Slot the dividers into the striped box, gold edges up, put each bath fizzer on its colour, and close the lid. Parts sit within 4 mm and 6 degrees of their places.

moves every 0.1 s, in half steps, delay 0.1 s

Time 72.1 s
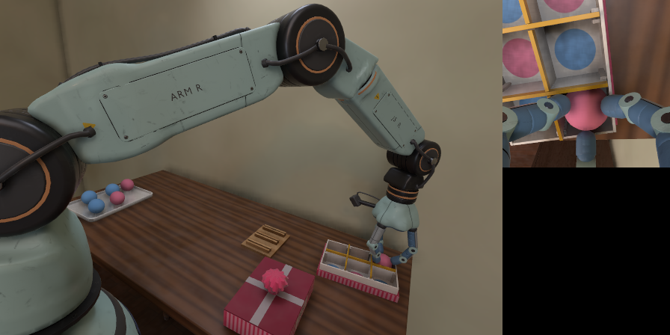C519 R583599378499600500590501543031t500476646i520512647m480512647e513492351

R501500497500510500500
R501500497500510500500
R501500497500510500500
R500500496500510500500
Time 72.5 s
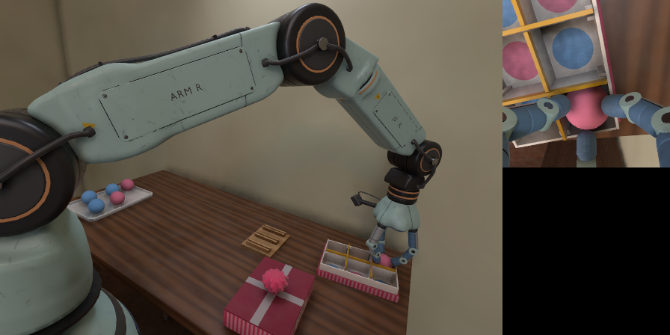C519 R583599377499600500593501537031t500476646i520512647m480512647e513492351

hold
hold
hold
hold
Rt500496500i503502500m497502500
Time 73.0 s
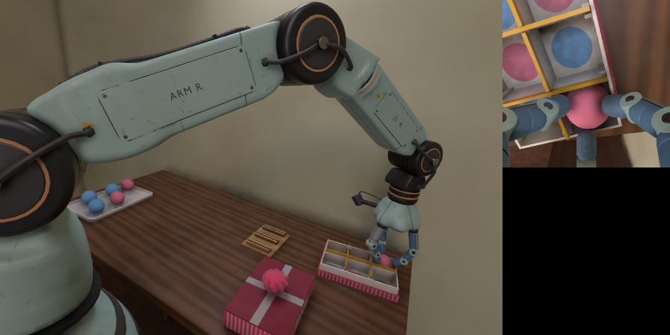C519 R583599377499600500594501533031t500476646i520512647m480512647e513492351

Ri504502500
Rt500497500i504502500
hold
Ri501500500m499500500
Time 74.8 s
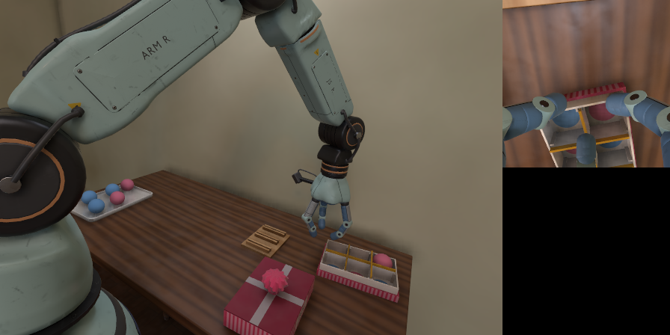C519 R545591390500600500592500538038t500473646i523514647m477513647e493469357

R400500535501496502500
R400500535500496500500
R400502535500496500500
R400500535501496502500
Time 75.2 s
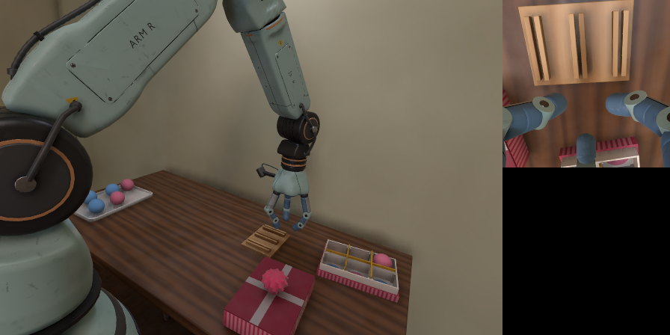C519 R523591398500600500591500541038t500473646i523514647m477513647e482463360

R400500535501496502500
R400500535501496502500
R400500535501496502500
R400500535499496503500
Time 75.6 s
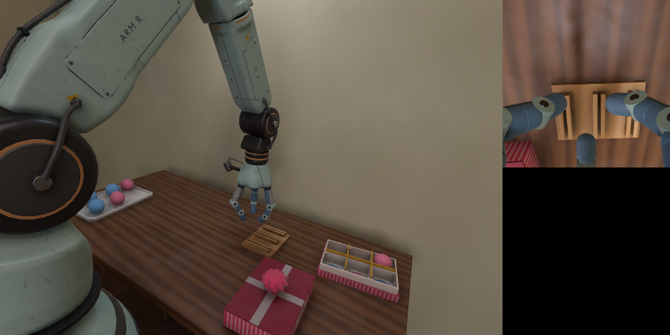C519 R501591405500600500590500544038t500473646i523514647m477513647e472459363

R400500535501496502500
R400500535501496502500
R400500535501496502500
R400500535501496502500
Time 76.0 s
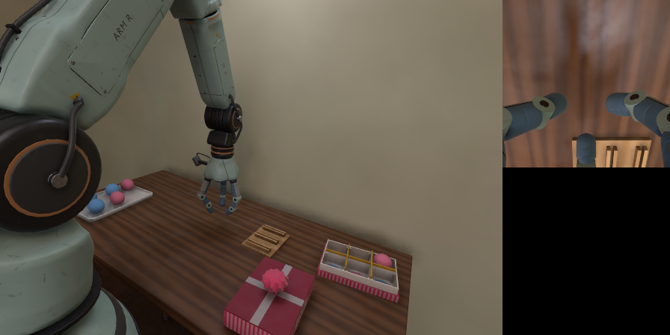C519 R479591413500600500589500546038t500473646i523514647m477513647e462457366

R402500534501496502500
R400502535500496500500
R400500535500496500500
R398500535501496502500
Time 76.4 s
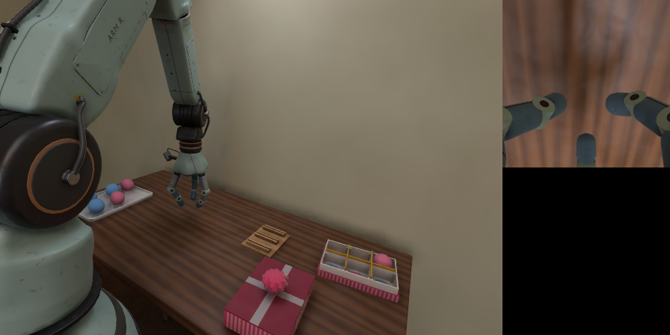C519 R457592420500600500587500549038t500473646i523514647m477513647e452457371

R400500535501496502500
R402500534501496502500
R402500534501496502500
R400500535501496502500
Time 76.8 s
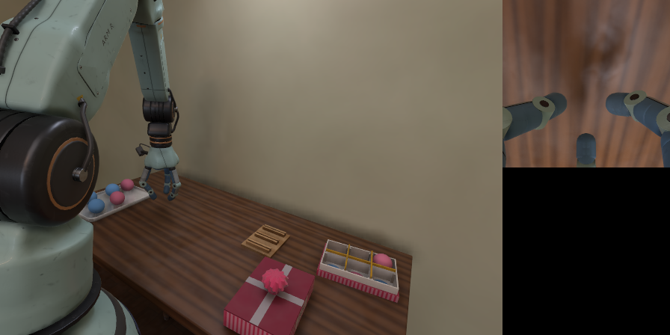C519 R435591428500600500586500552038t500473646i523514647m477513647e442459375

R400500535501496502500
R397500534501496502500
R399500533501496502500
R405502533501496502500
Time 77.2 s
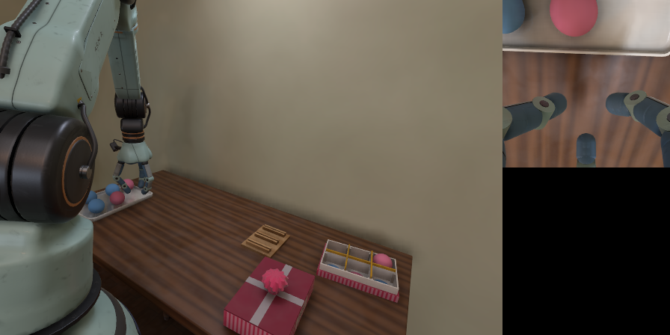C519 R413592436500600500584500554038t500473646i523514647m477513647e432463380

R417506528501496502500
R438514522
R465518514
R485512506
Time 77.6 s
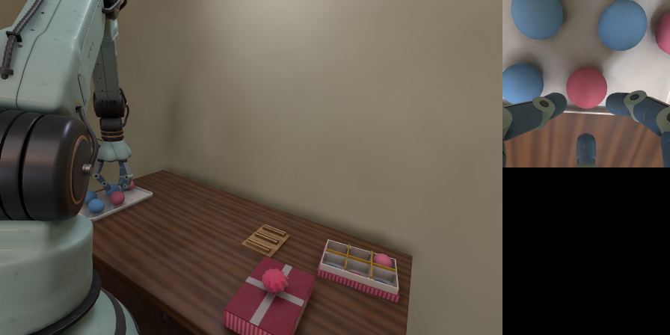C519 R397594441500600500583500556038t500473646i523514647m477513647e422469384

hold
hold
R500514500500498500500t500497500i503501500m498502500
R501528502
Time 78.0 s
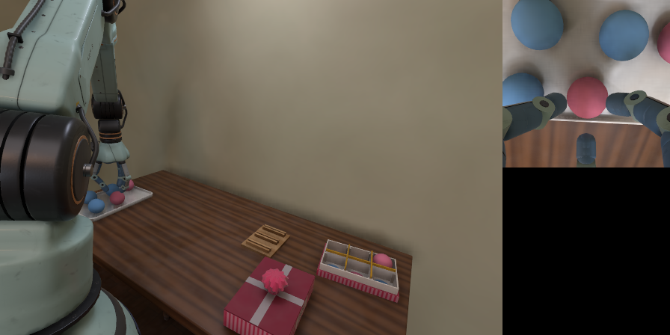C519 R396595442499600500583500556038t500473646i523514647m476514647e421470385

R501530502i502501500m498501500
R502526499
R502516499
hold
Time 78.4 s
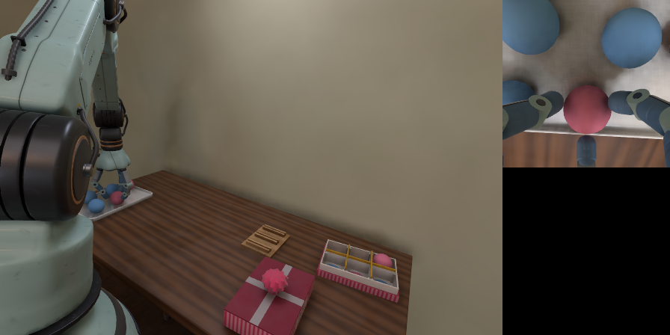C519 R396601442500600500582500557043t500470646i526515647m475515647e420474387

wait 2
Rt500505500i496497500m505497500
hold
Ri496497500m505497500
Ri499500500m505497500
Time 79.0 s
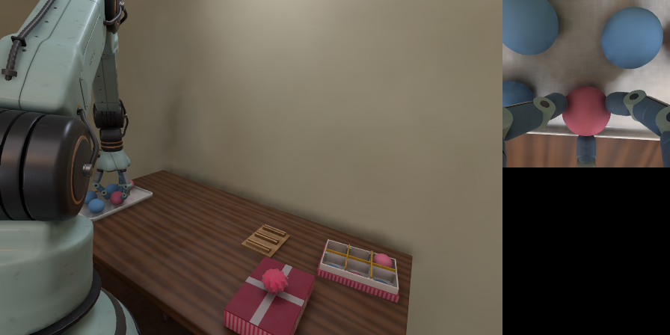C519 R396601442500600500582500557037t500473647i523513647m478513647e420474388

Rt500503499i495497498m505497498
Rt500507498i490495496m509495496
Rt500509497i488493495m511494495
Rt500507497i491495496m508495496
R500492500m508495496
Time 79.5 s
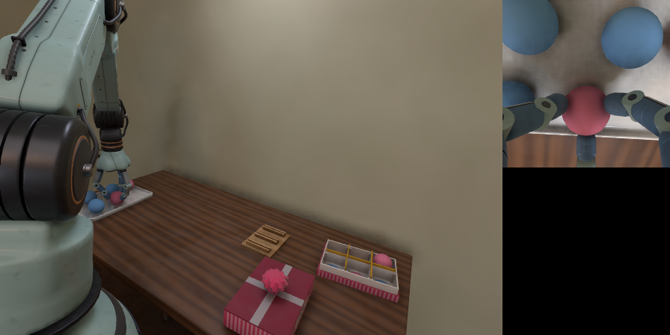C519 R396601442500600500582500557034t500474647i522512647m479512647e420474388

R500476500m509495496
R502452499
R509432496t500507498i491495497m509495496
R533434485498498501500t500508497i489494496m510494495
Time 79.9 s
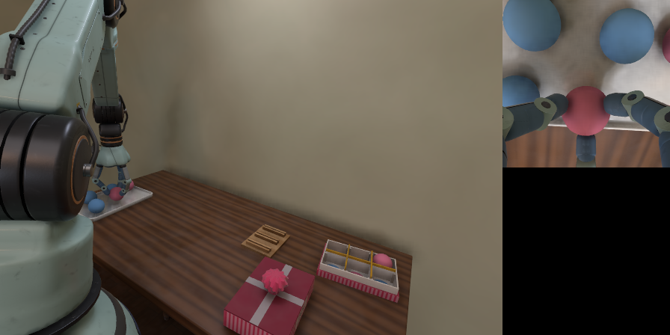C519 R396596442500600500582500557034t500474646i522512646m479512647e421471385

R568458471498496501500t500509497i488493495m512493495
R592482462500496500500
R602494458499496498500
R602498458499496498500
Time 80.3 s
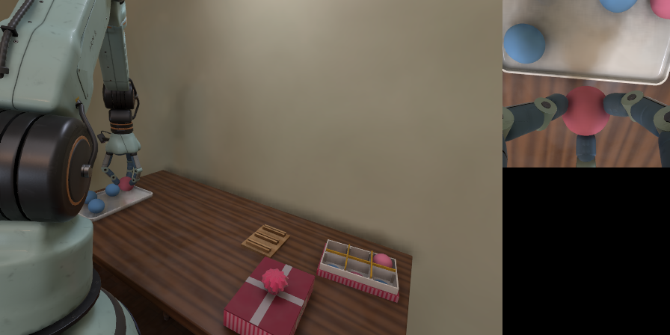C519 R409586436499600500581501559033t500474646i522512646m479512647e429461378

R604500458499496498500
R602500458499494498500
R601500456
R601500456500496500500
